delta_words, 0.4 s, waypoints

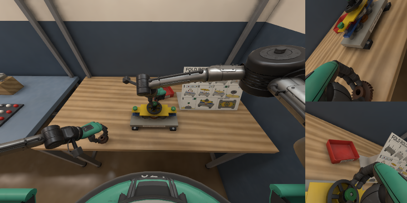R 10 424 375, 1 100 0, 51 0 86, 32, tips 15 23 125, 24 70 125, 6 70 126, -10 42 57, -22 42 52. L -276 545 221, 0 100 0, -59 0 -81, 20, tips 15 -28 124, 24 -63 125, 6 -63 126, -10 -43 56, -22 -41 51. Base. Head 0 47. Camera 607, 0 75 66, 100 0 0

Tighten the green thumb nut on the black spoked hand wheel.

R right 2 down 1 near 1 tipnear 1 ccw 49 open 4t500499500i500503500m500501500r500498506l500498505 L right 1 tipaway 0 close 15t501487496i500507498m501506498r500500500l500500500 B500500500 E500499
